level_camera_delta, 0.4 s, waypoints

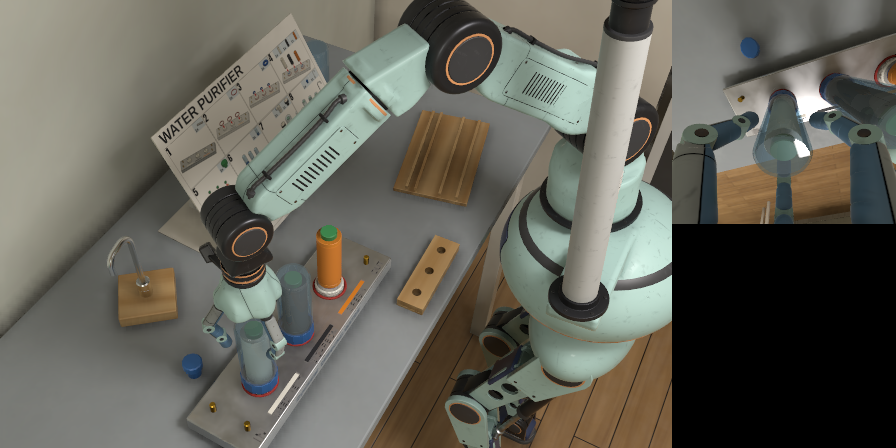R -127 1025 689, 1 100 0, 97 -1 23, 66, tips 0 -41 147, 35 21 146, -35 20 147. Base. Camera 1189, 0 75 66, 100 0 0

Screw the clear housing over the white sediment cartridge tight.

R501499499500496500497t500504500i498499501m503499500 B500500500
